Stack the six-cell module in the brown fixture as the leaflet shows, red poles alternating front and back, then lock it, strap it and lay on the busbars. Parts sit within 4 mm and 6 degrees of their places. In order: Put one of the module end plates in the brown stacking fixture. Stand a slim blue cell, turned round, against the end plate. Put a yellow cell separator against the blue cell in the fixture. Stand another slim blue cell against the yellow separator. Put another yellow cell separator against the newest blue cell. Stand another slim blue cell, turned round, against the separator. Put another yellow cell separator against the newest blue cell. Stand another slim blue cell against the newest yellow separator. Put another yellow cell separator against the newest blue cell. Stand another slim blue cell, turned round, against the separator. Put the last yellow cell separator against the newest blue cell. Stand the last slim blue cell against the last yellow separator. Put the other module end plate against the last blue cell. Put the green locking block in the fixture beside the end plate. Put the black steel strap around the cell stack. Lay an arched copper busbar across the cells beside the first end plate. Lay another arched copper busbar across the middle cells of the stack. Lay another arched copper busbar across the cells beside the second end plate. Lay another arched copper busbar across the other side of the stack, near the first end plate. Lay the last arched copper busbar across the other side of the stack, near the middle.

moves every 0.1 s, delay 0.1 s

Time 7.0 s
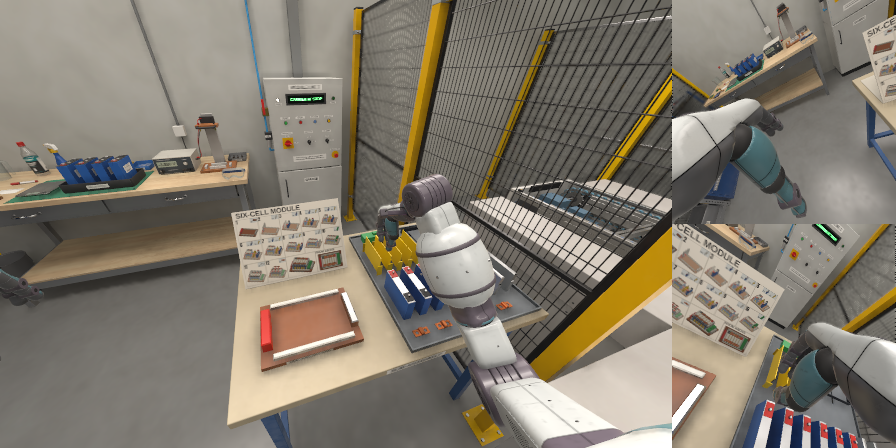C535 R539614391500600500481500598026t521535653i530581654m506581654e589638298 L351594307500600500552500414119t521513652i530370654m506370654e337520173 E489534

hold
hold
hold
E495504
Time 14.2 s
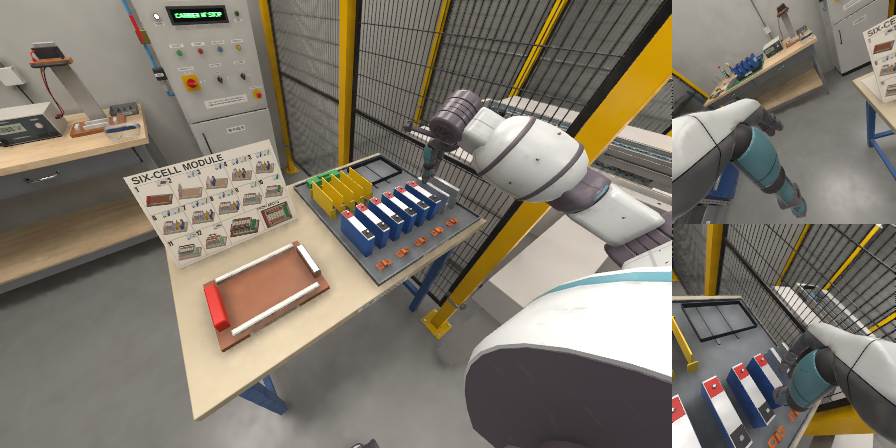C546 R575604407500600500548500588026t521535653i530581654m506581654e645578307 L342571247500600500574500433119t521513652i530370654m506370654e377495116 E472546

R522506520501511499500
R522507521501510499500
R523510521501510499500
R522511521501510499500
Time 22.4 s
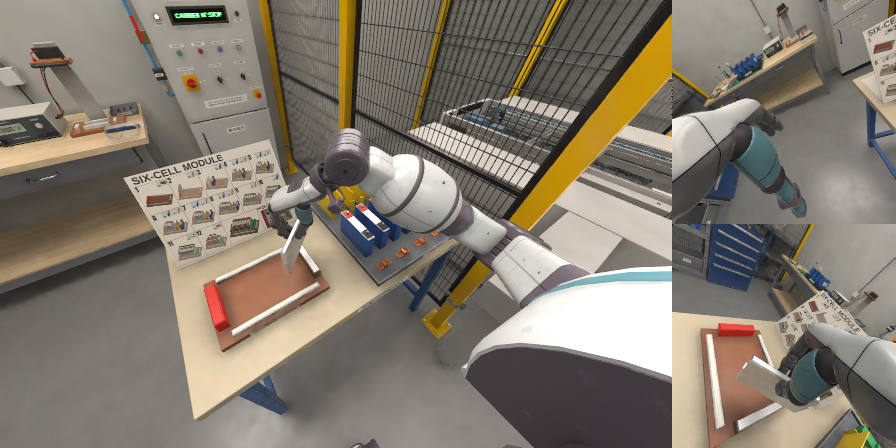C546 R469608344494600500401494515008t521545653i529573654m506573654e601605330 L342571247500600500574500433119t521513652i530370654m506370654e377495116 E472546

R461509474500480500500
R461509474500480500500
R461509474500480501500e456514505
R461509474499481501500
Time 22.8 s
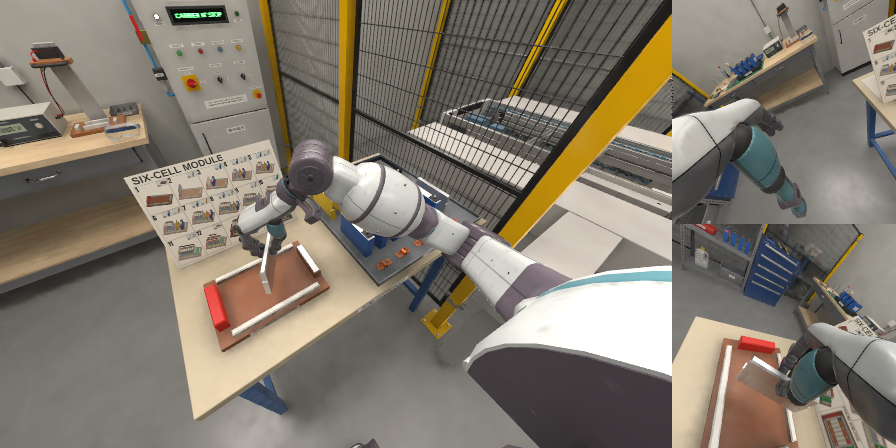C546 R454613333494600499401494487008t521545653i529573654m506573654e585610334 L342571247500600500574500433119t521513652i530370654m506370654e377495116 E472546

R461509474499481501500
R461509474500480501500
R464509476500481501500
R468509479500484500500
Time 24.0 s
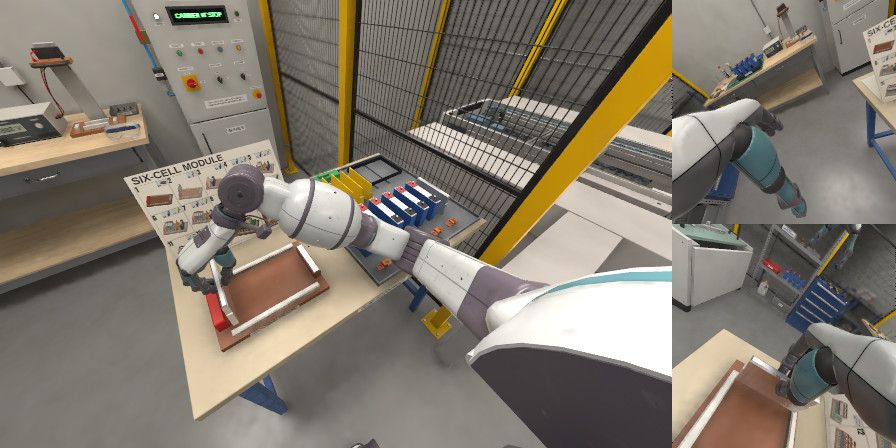C546 R428621316494600496417493445008t521545653i529573654m506573654e553615336 L342571247500600500574500433119t521513652i530370654m506370654e377495116 E472546

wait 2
R498500500498499498500
R495502500496498497500
R493505500496498497500
R495508501498499498500
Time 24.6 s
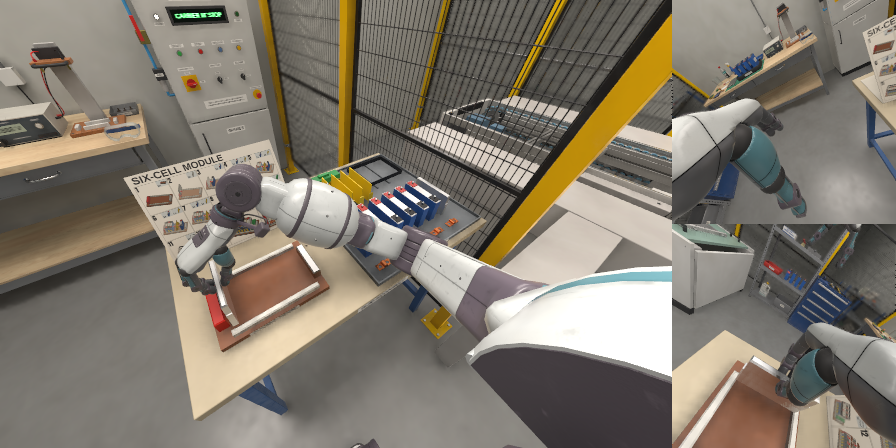C546 R427621316497600493417493444008t521545653i529573654m506574654e551615336 L342571247500600500574500433119t521513652i530370654m506370654e377495116 E472546

R497507501
R499505501
R499504499502500501500
R499506497503500502500
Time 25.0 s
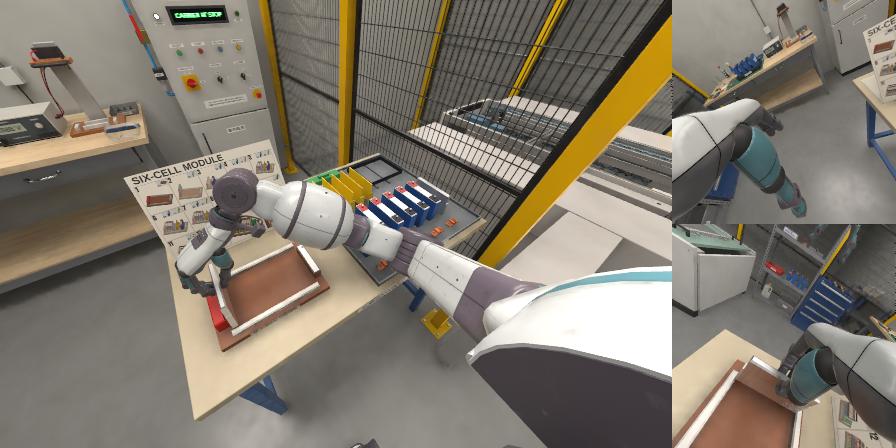C546 R426625317499600491418494444008t521545653i529574654m506573654e549616335 L342571247500600500574500433119t521513652i530370654m506370654e377495116 E472546

R499505495504500502500
R499504494503500502500
R499502495502500501500
R499502497502500499500
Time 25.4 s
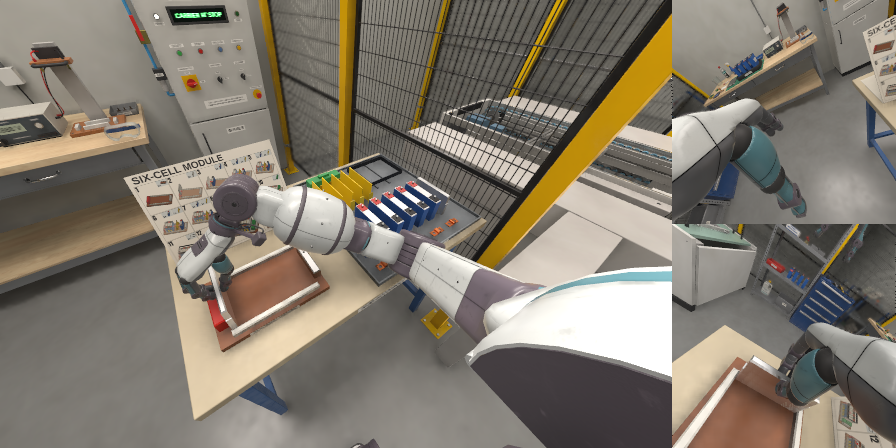C546 R426627315496600495418494443008t521545653i529574654m506573654e550617334 L342571247500600500574500433119t521513652i530370654m506370654e377495116 E472546

hold
hold
hold
hold
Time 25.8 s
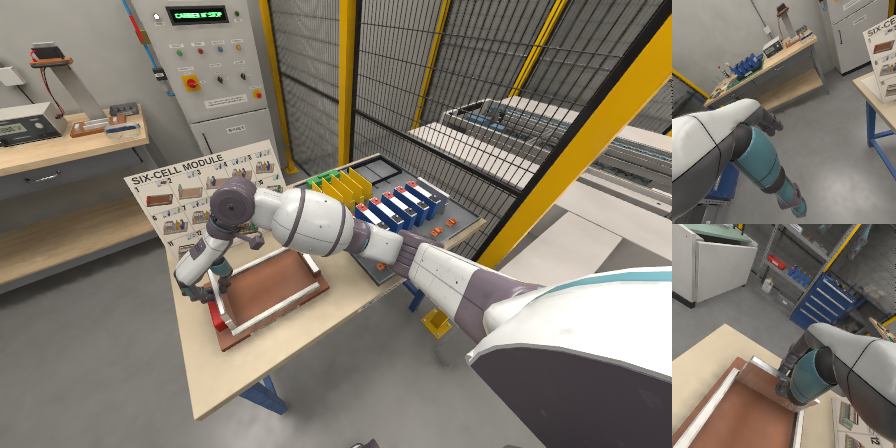C546 R425628315497600497418496443008t521545653i529573654m506573654e550617334 L342571247500600500574500433119t521513652i530370654m506370654e377495116 E472546

R500501500t501515495i500490497m500494497
Rt500505498i500497499m500498499
Rt500499500i500501500m500501500
hold
Ri500501500m500501500
Rt500499500m500501500
Rt500497500i500503500m500503500
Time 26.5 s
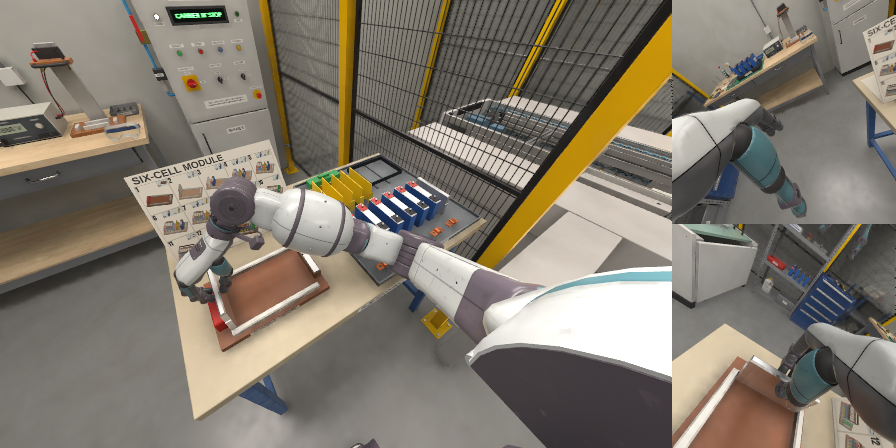C546 R425628315497600497418496443012t521543653i529576654m506576654e550617334 L342571247500600500574500433119t521513652i530370654m506370654e377495116 E472546

Rt500491500i500507500m500507500
Rt500489500i500511500m500509500
Rt500490500i500510500m500508500
R500499500i501505500
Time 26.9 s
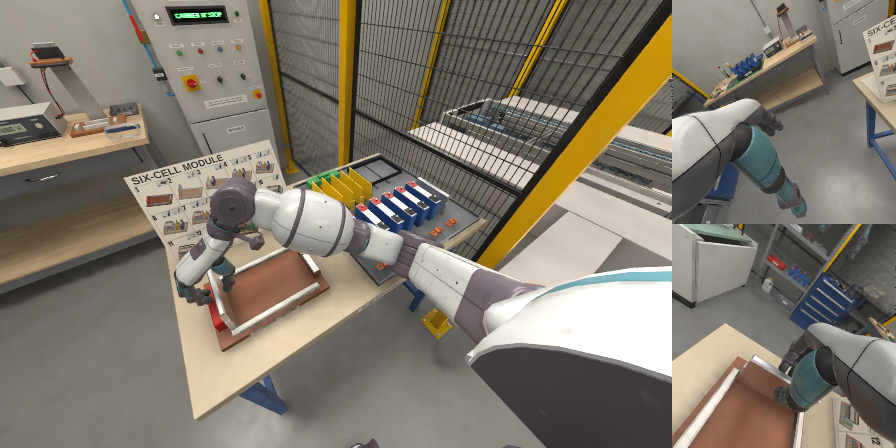C546 R425628315497600497418496443030t521533653i529585654m506584654e550617334 L342571247500600500574500433119t521513652i530370654m506370654e377495116 E472546

Ri501500500
hold
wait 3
R500498500
R500493500
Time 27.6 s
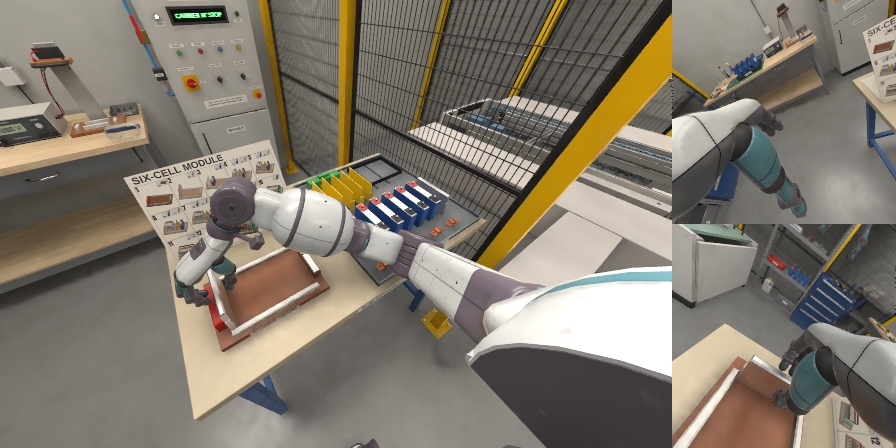C546 R425628315497600497418496443037t521530653i530587654m506587654e550617334 L342571247500600500574500433119t521513652i530370654m506370654e377495116 E472546

R501486500
R505478503500503500500
R510473506500506500500
R518476512500511500500
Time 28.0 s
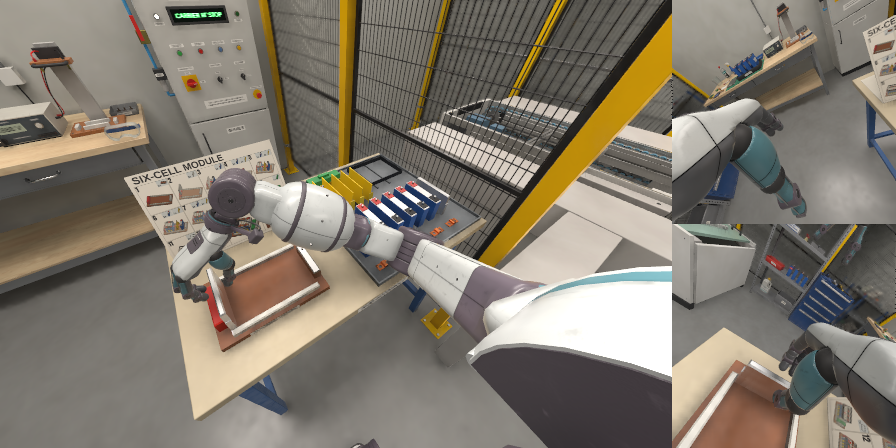C546 R427622315497600497416496445037t521530653i530587654m506587654e549615336 L342571247500600500574500433119t521513652i530370654m506370654e377495116 E472546

R526484517500514500500
R532492521499518500500
R534495523500520500500
R535497522500520500500
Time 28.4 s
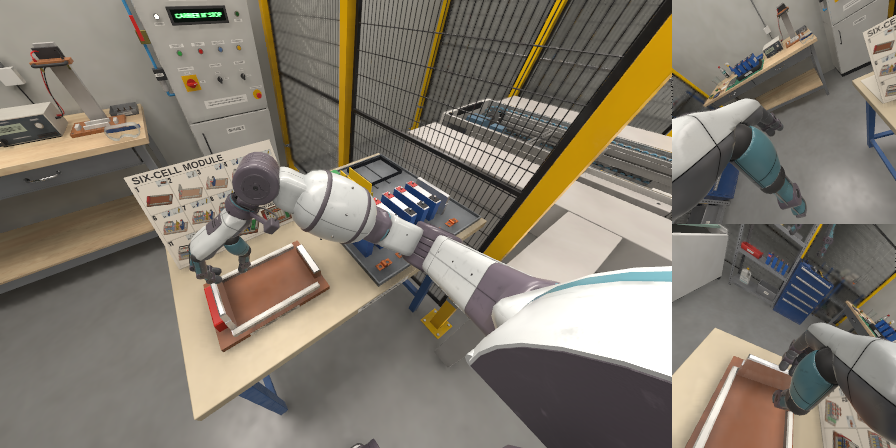C546 R437615322496600498407496464037t521530653i530587654m506587654e560613337 L342571247500600501574500433119t521513652i530370654m506370654e377495116 E472546

R534498522500520500500
R534498522500520500500
R534498523501520499500
R534498523501519499500
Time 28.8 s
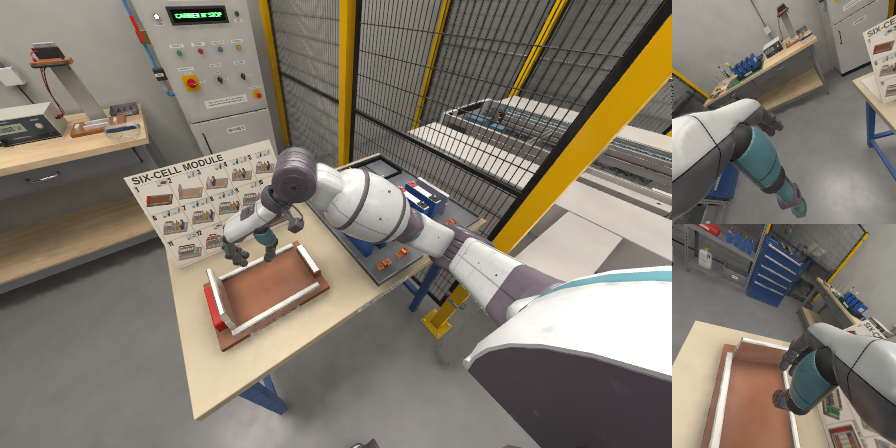C546 R451614331496600499400496492037t521530653i530587654m506587654e577612335 L342571247500600501574500433119t521513652i530370654m506370654e377495116 E472546

R534498522500519499500
R533498521500519500500
R532498521500519500500
R531498521501518499500
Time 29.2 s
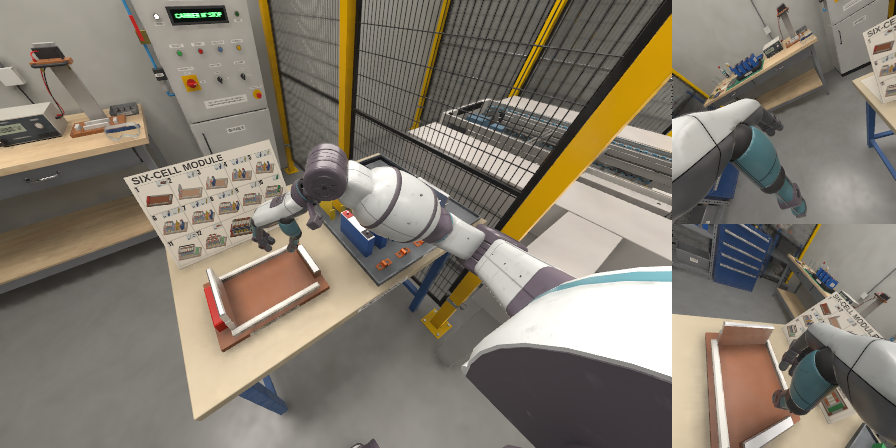C546 R464613340496600500402496518037t521530653i530587654m506587654e592610331 L342571247500600501574500433119t521513652i530370654m506370654e377495116 E472546

R530498520501518499500
R530499519500518500500
R530500519500517500500
R530499520500517499500
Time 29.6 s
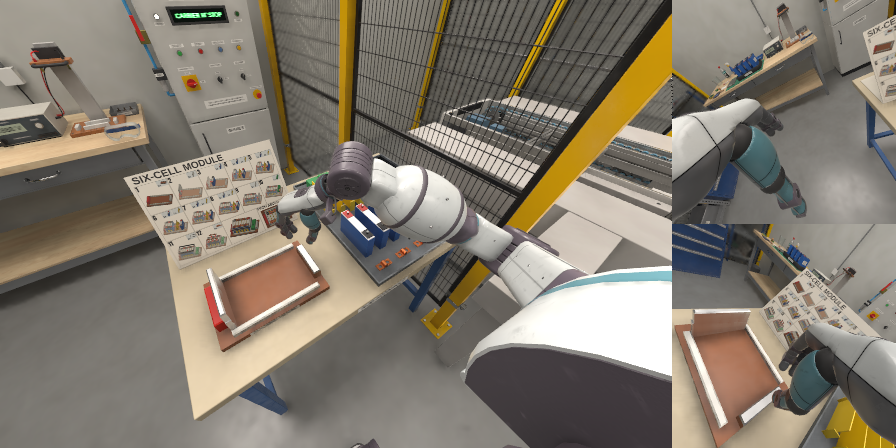C546 R476613348496600501410496543037t521530653i530587654m506587654e604607327 L342571247500600501574500433119t521513652i530370654m506370654e377495116 E472546

R529499520501517499500
R529500519501518499500e520495489
R529500519501518500500
R529499519500517500500
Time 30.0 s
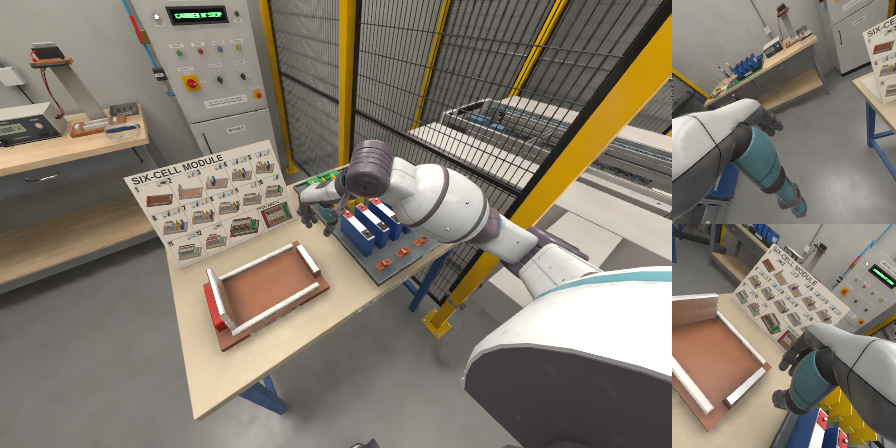C546 R488613356497600502423496563037t521530653i530587654m506587654e614604322 L342571247500600501574500433119t521513652i530370654m506370654e377495116 E472546

R530500520500517499500
R530500520500517499500
R530501520501518499500
R530501519500518499500
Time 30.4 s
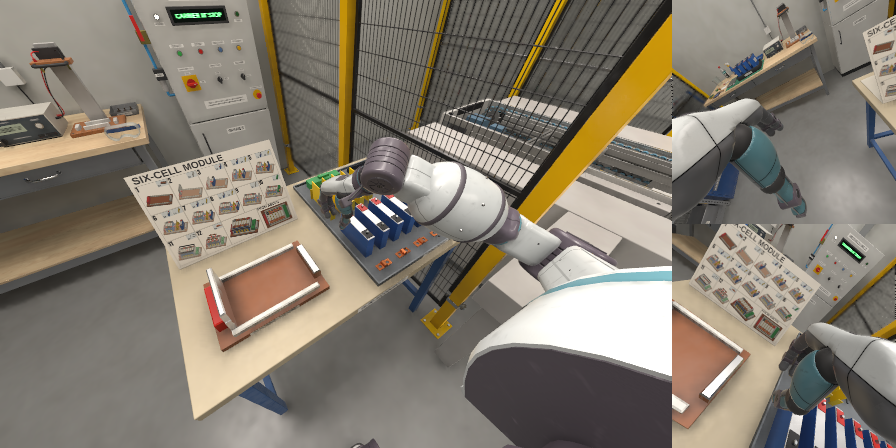C546 R500613364497600502440497580037t521530653i530587654m506587654e622600318 L342571247500600501574500433119t521513652i530370654m506370654e377495116 E472546

R529501520500518499500
R529501520500517500500
R529502520501517499500
R530502520501517499500
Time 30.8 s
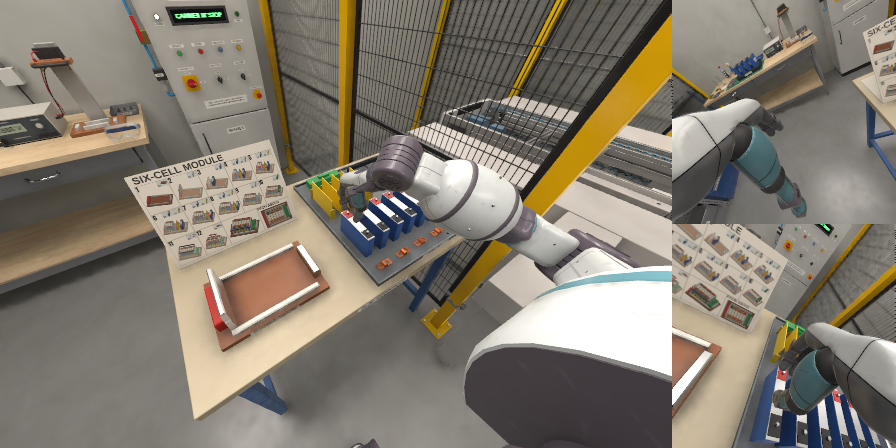C546 R512613372498600502461497592037t521530653i530587654m506587654e627598315 L342571247500600501574500433119t521513652i530370654m506370654e377495116 E472546

R529502519500518499500
R530502519500518499500
R530502520500518499500
R530502520501517499500
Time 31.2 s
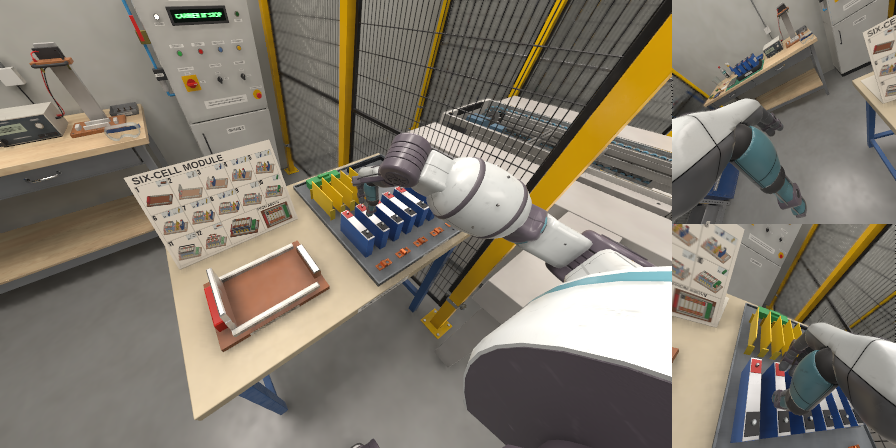C546 R524614380499600503485497599037t521530653i530587654m506587654e631596312 L342571247500600501574500433119t521513652i530370654m506370654e377495116 E472546

R529503520501517500500
R530503520500518499500e504497499
R531504520500519499500
R532504522500519499500
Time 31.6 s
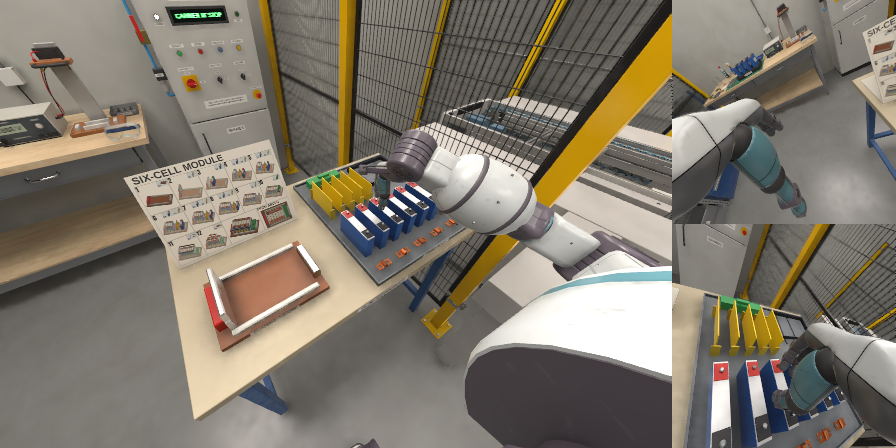C546 R537615388500600503510497599037t521530653i530587654m506587654e633595311 L342571247500600500574500433119t521513652i530370654m506370654e377495116 E472546

R532504522500519500500
R533504522500520499500
R534504522500520499500
R534504523500520499500
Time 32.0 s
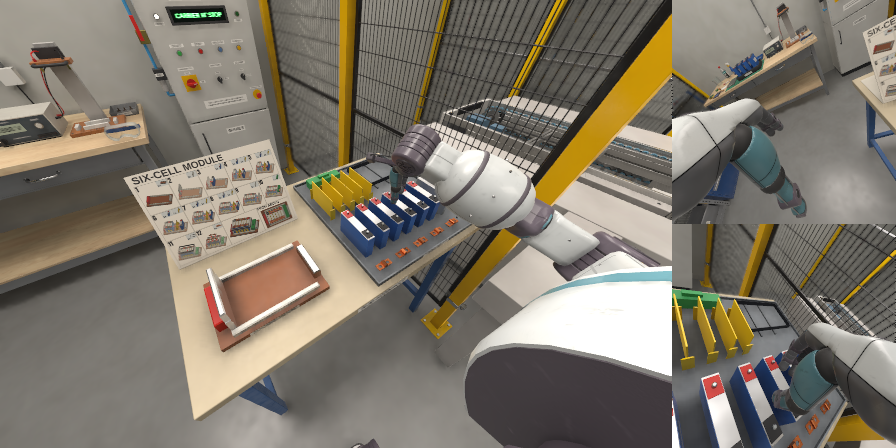C546 R550616397501600502536497593037t521530653i530587654m506587654e633595310 L342571247500600500574500433119t521513652i530370654m506370654e377495116 E472546

R533504523500520499500e496501505
R533504523500520499500e494501506
R533504523501520499500e493502506
R533505523501520499500e492503506
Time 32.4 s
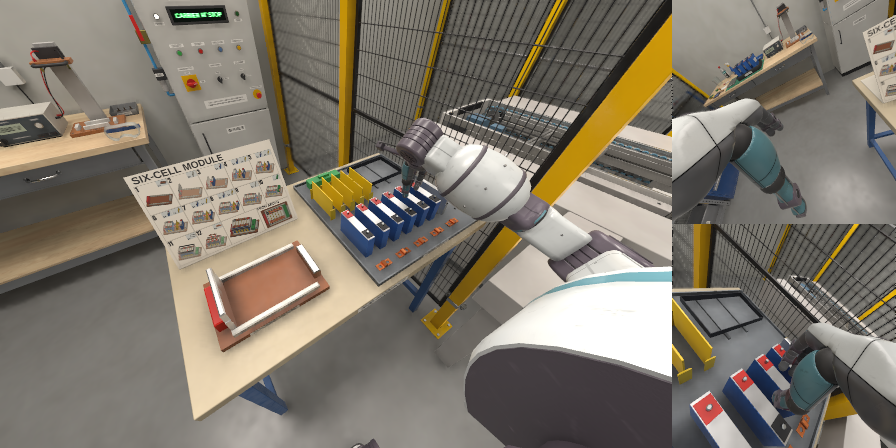C546 R564618406502600502560497580037t521530653i530587654m506587654e632596312 L342571247500600500574500433119t521513652i530370654m506370654e377495116 E472546

R533507522500520499500e491503507
R529507520500518499500e491503507
R524508516500515499500
R516508511500510499500
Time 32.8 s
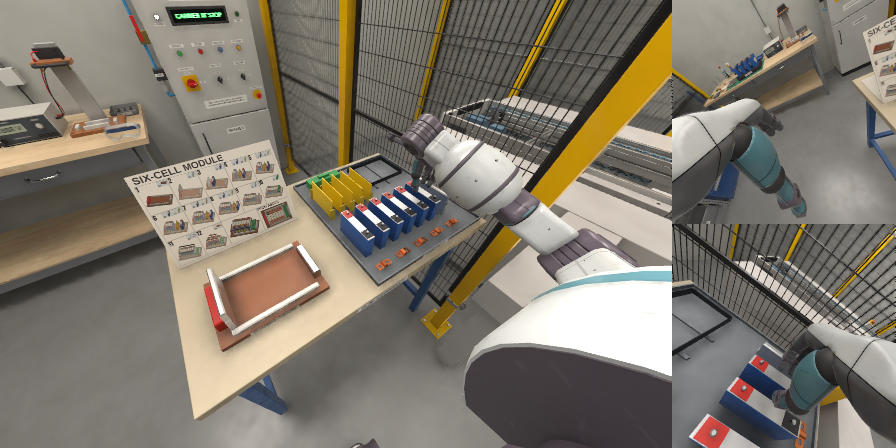C546 R576620415503600502579497561037t521530653i530587654m506587654e628597314 L342571247500600500574500433119t521513652i530370654m506370654e377495116 E472546

R510505507500506500500
R505503503
hold
hold
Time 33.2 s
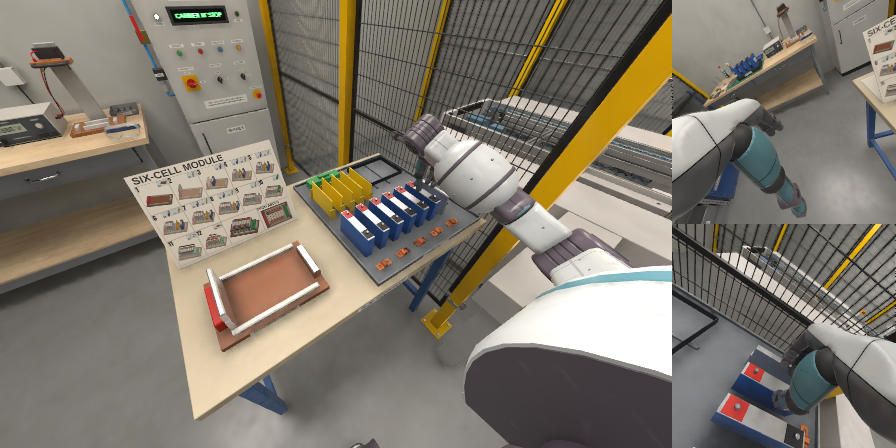C546 R580622417503600501584497555037t521530653i530587654m506587654e627598316 L342571247500600500574500433119t521513652i530370654m506370654e377495116 E472546

R499500500
hold
hold
hold
R500504501
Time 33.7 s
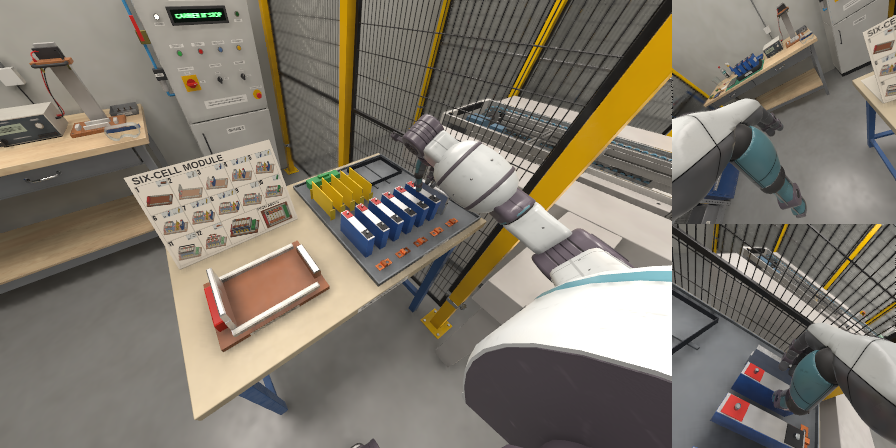C546 R580622417503600501583497555037t521530653i530587654m506587654e627598315 L342571247500600500574500433119t521513652i530370654m506370654e377495116 E472546

R500510501
R500517501
R499519501500500499500
R499517501
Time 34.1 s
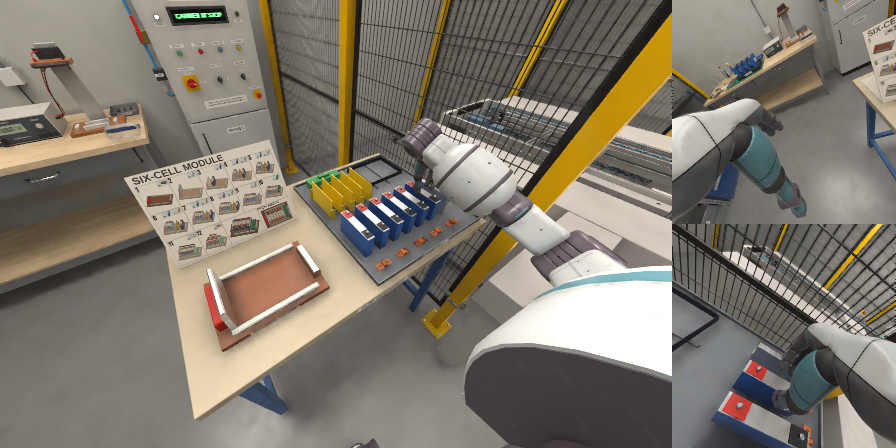C546 R580626418503600501583497555037t521530653i530587654m506587654e626600315 L342572247500600500574500433119t521513652i530370654m506370654e377495116 E472546

R500512500
R501506500
hold
hold
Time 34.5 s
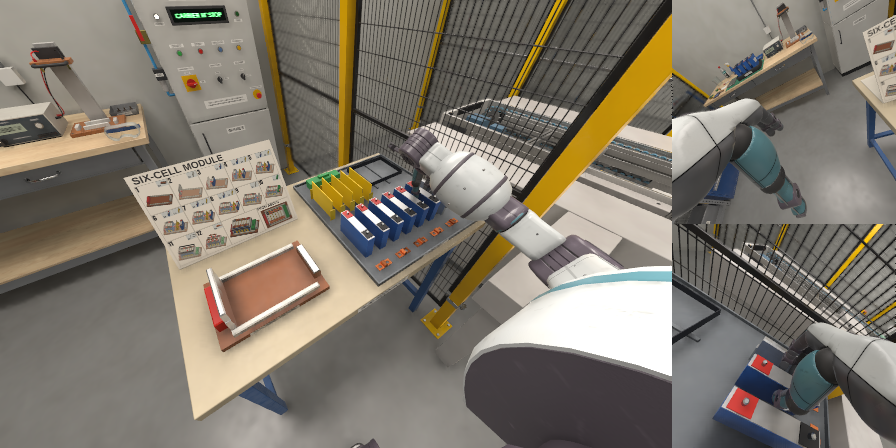C546 R580631418504600501583496555036t521530653i530587654m506587654e626601314 L342571247500600500574500433119t521513652i530370654m506370654e377495116 E472546

hold
hold
Rt500504500i500498500m500497500
Rt500505500i500496500m500495500
Rt500505500m500495500
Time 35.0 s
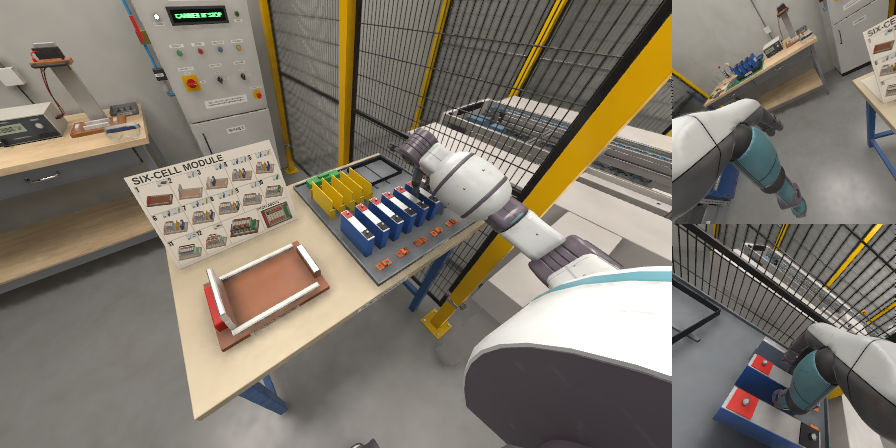C546 R580631418504600501583496555033t521532653i530585654m506585654e626601314 L342572247500600500574500433119t521513652i530370654m506370654e377495116 E472546

Rt500504500i500496500m500495500
Rt500504500i500496500m500495500
Rt500499500i500496500m500495500
Ri500496500m500501500
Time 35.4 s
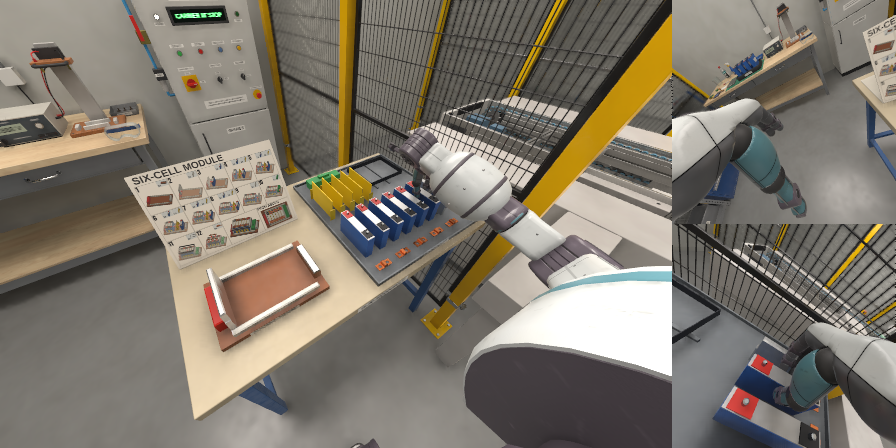C546 R580631418504600501583496555025t521535653i530580654m506580655e626601314 L342572247500600500574500433119t521513652i530370654m506370654e377495116 E472546

Rt501505499i500499500m500498499
Rt502517496i499494498m500495498
Rt502526493i499487496m501491497
R499497500t503527491i500485495m501490496
R500492500t503527491i500484495m501489496
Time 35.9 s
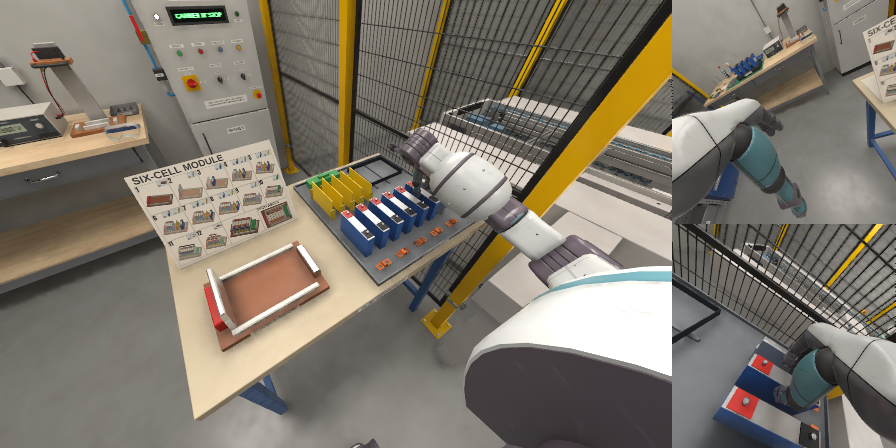C546 R580631418504600501583496555021t521537653i529579654m506579655e626601314 L342572247500600500574500433119t521513652i530370654m506370654e377495116 E472546

R499481499m500489496
R498464498501499500500t502526491e504486508
R496451497501498500500e504481511
R495441495500497500500e503479513
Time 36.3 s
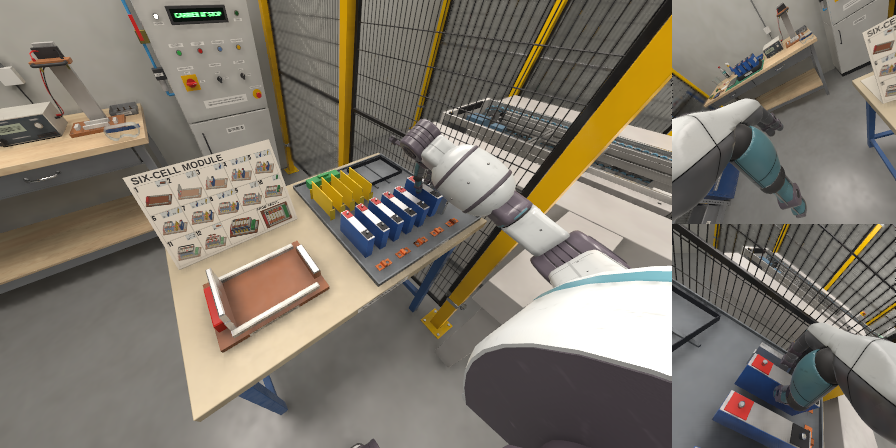C546 R579623417504600502583496556021t522537653i530579654m506579655e626599314 L342571247500600500574500433119t521513652i530370654m506370654e377495116 E472546

R491444493500494500500e505476512
R486452490500491499500e509474510
R480467487500488499500e514472505
R475478483501485499500e517471500
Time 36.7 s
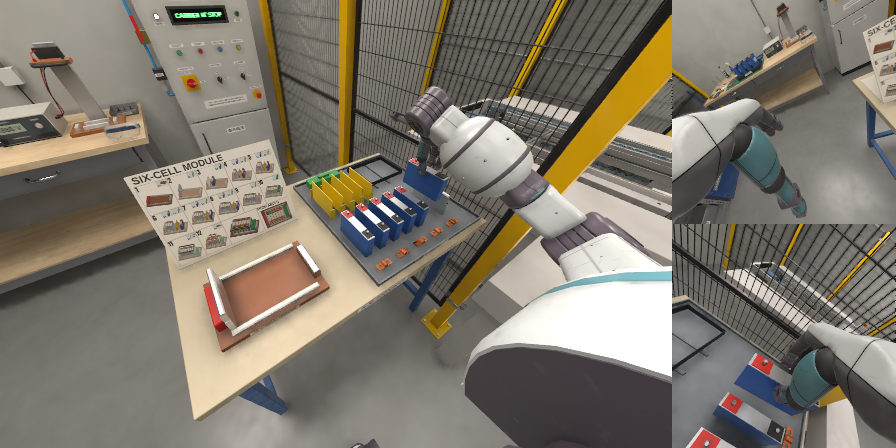C546 R575603414505600503577495563021t522537653i530579654m506579655e629590319 L342571247500600500574500433119t521513652i530370654m506370654e377495116 E472546

R472487481501483499500e516478496
R470493479501481499500e512488494
R469497478501481499500e510495493
R469498478501480500500
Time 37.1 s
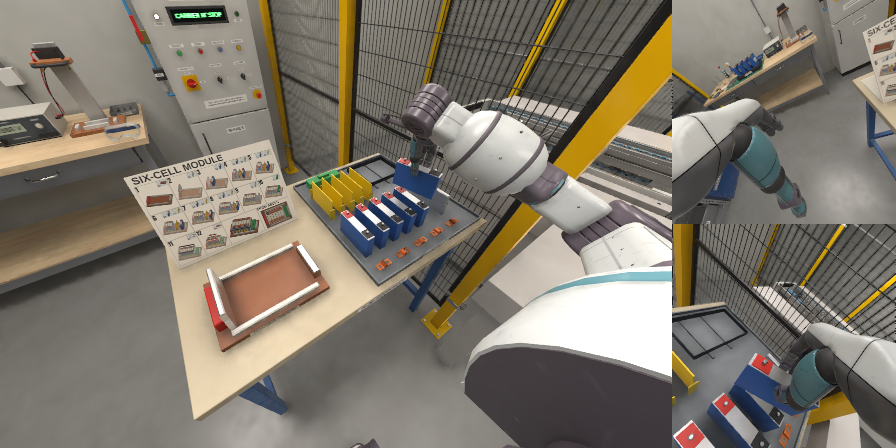C546 R564599407506600506560492580021t522537653i530579654m506579655e634582319 L342571247500600500574500433119t521513652i530370654m506370654e377495116 E472546

R469498478501480500500
R469497479502480500500
R469497478502480500500
R469497478502480500500
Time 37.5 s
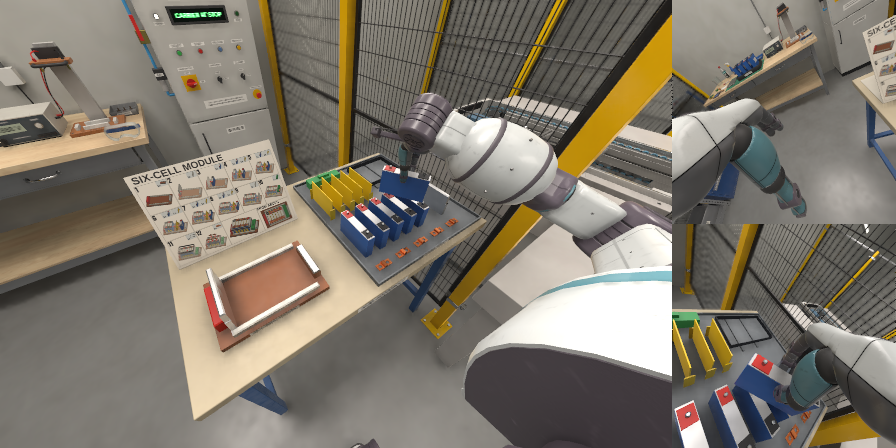C546 R552599399505599509536489593021t522537653i530579654m506579655e637580316 L342571247500600500574500433119t521513652i530370654m506370654e377495116 E472546

R469498478502481500500
R469498479502481500500e505496497
R470499479502480501500e505494496
R470499479501480501500e504500496
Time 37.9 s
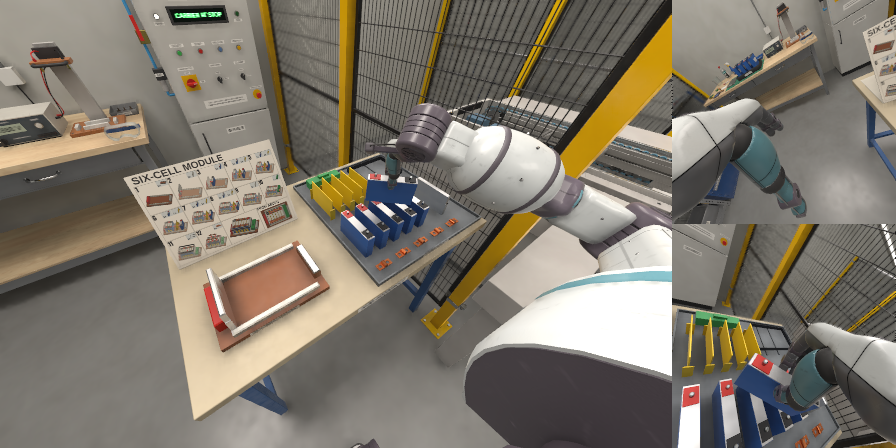C546 R540599391503599513510487599021t522537653i530579654m506579655e639579314 L342571247500600500574500433119t521513652i530370654m506370654e377495116 E472546

R470499478501480501500e501509495
R469498478502480501500e499509496
R468498478502480501500e500505498
R468498479502480501500e500502500
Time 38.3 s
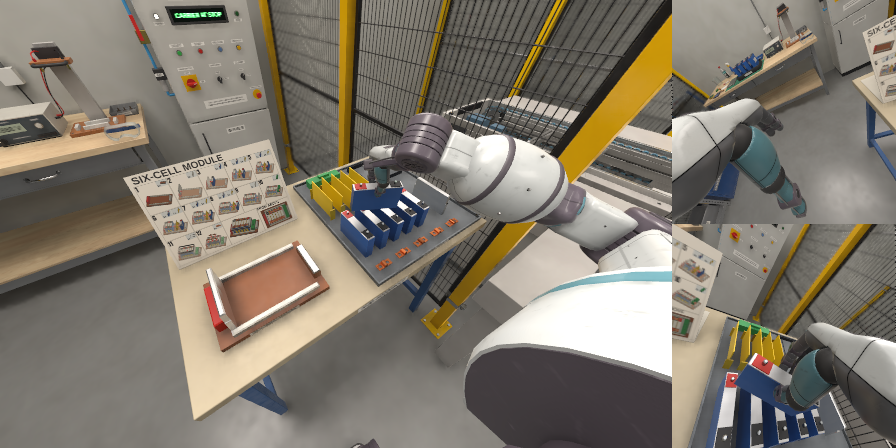C546 R527599382498599516483484597021t522537653i530579654m506579655e639581313 L342571247500600500574500433119t521513652i530370654m506370654e377495116 E472546

R468499478502480502500
R469499478502480502500
R469499478502480502500
R469498479502479502500
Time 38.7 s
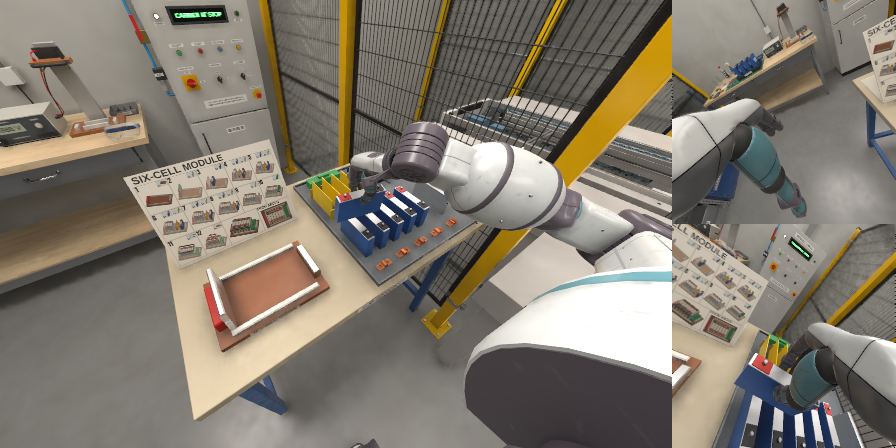C546 R515600373493598517457482588021t522537653i530579654m506579655e638582313 L342571247500600500574500433119t521513652i530370654m506370654e377495116 E472546

R469499479502480502500
R470500479501480502500
R470500480501480502500t501526492
R470501480501480502500
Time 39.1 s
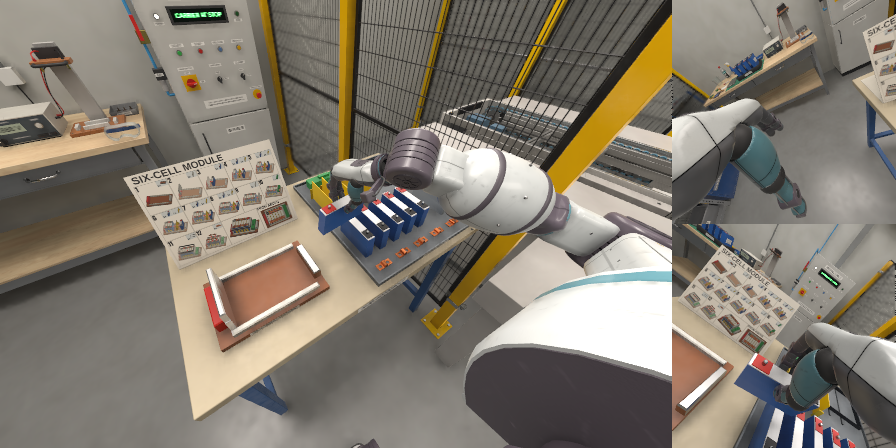C546 R502600365487598516435479573021t522537653i530579654m506579655e636585314 L342571247500600500574500433119t521513652i530370654m506370654e377495116 E472546

R470503480501480503500
R469505480501480503500
R469507480501480503500
R469508479501480503500
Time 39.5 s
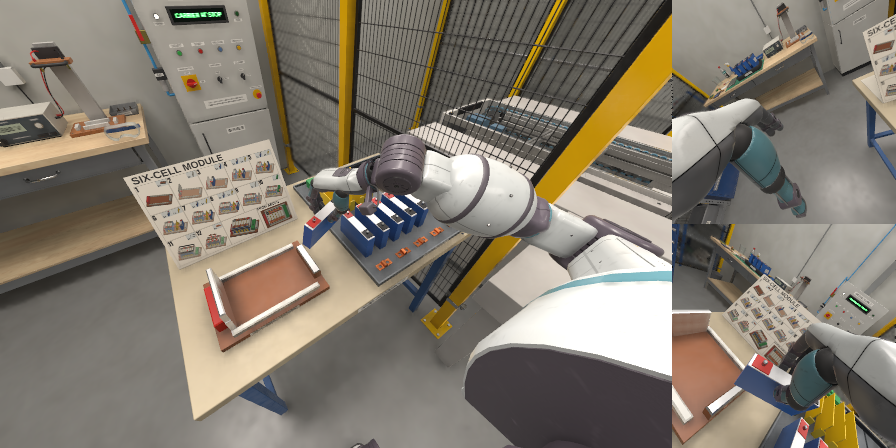C546 R490603357480597513418476552021t521537653i530578654m506579655e631590317 L342571247500600500574500433119t521513652i530370654m506370654e377495116 E472546

R469508479500480503500
R469507480500480503500
R469507480500480503500
R469507480500480503500
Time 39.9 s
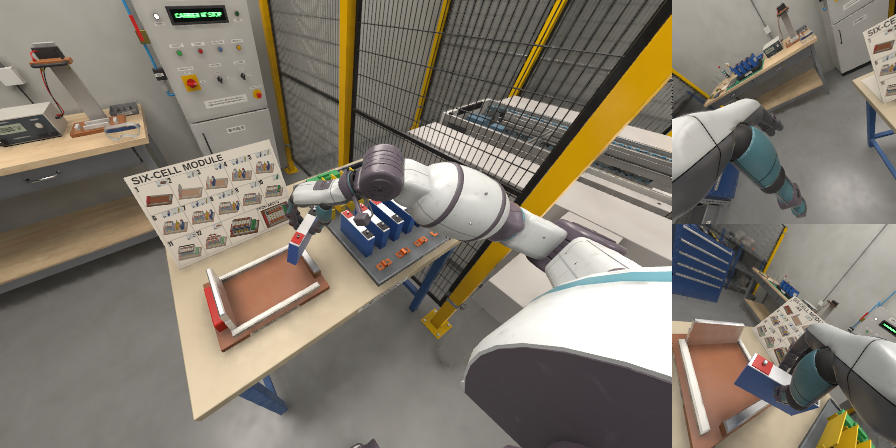C546 R477607349475596508408473528021t521537653i530578654m506579655e624595320 L342571247500600500574500433119t521513652i530370654m506370654e377495116 E472546

R469508480500480503500
R468507480500480503500
R468508479499480503500
R468508480499480503500
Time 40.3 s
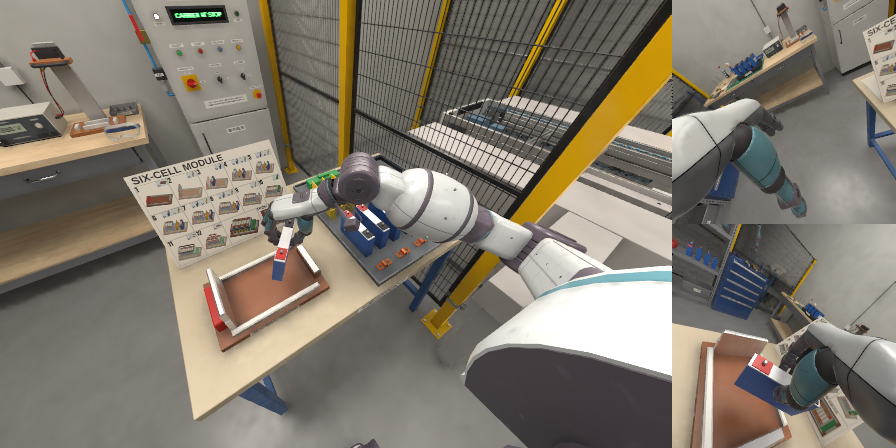C546 R465611340470596501404470501021t521537653i530578654m506579655e613601325 L342571247500600500574500433119t521513652i530370654m506370654e377495116 E472546

R469508480499480503500
R469507480500480502500
R469507480499480502500
R469508480499480502500
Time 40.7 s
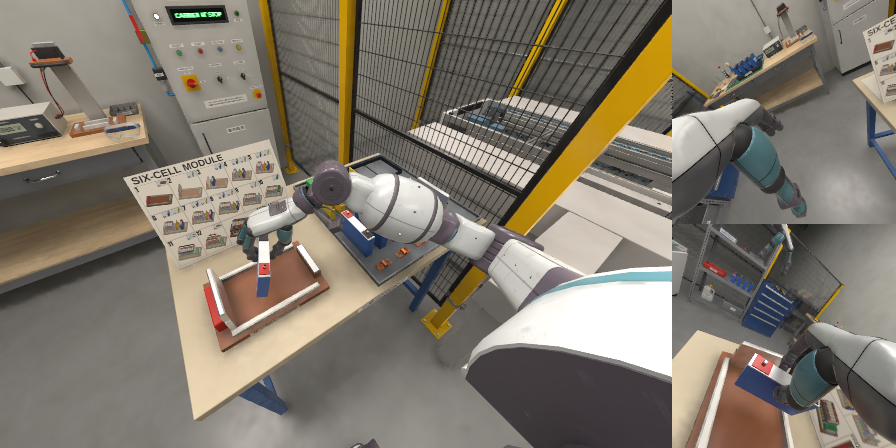C546 R452615332469595491409468475021t521537653i530578654m506579655e599608329 L342571247500600500574500433119t521513652i530370654m506370654e377495116 E472546

R471508481499481503500
R474506484499483503500
R480506487499487502500
R487504492500492501500
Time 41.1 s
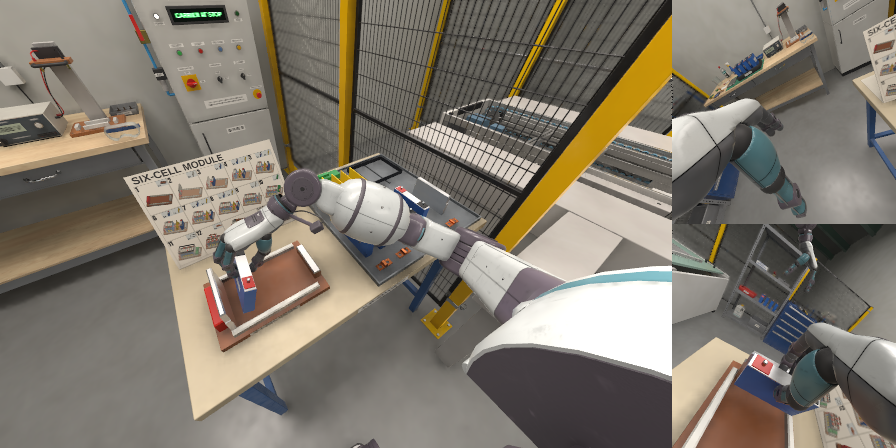C546 R441619324469593482419464453021t521537653i530578654m506579655e583613332 L342571247500600500574500433119t521513652i530370654m506370654e377495116 E472546

R493502495500496500500
hold
hold
R501497500500500501500
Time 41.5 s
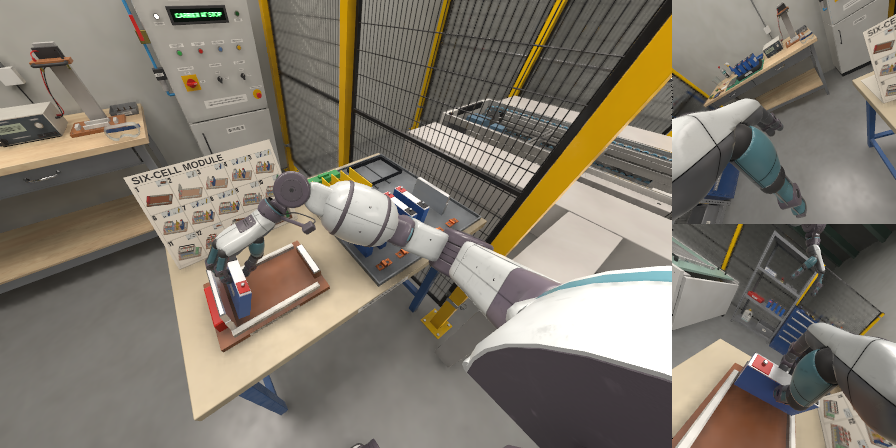C546 R438620323470593480422464449021t521537653i530578654m506579655e577614333 L342571247500600500574500433119t521513652i530370654m506370654e377495116 E472546

hold
hold
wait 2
R500501500
R498505499500500501500
